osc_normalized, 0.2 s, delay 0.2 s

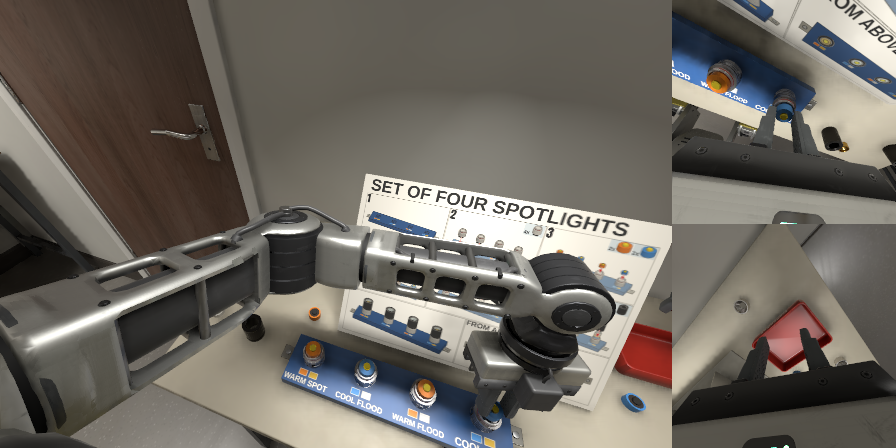R 500 -481 93, 1 0 -100, -53 -85 -1, 44. L 284 -159 74, -21 -4 -98, 20 -98 0, 23. Base. Camera 120 23 506, 71 20 -67, 27 -96 0

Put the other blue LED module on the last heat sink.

[0.000, 0.000, 0.000, 0.000, 0.000, 0.000, 0.20, -0.002, 0.000, -0.017, 0.000, 0.000, 0.000, 0.69, 0.000, 0.000, 0.000]
